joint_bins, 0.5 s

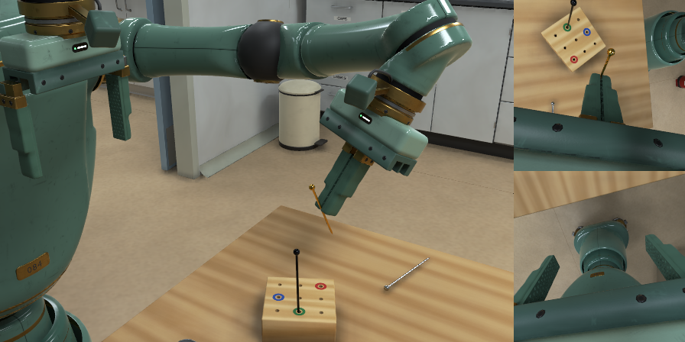R joints 136 25 -87 109 -97 118 -134, 407 -66 209, 0 0 -100, 0 -100 0, 110. L joints 107 13 -72 40 162 -142 -18, 616 108 121, -33 -36 -87, -91 36 20, 1. Torso joints 204. Camera 876 -425 430, -51 75 -41, 83 55 -2

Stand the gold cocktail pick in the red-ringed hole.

127 128 128 128 128 128 128 255 97 131 185 123 107 161 84 0 129
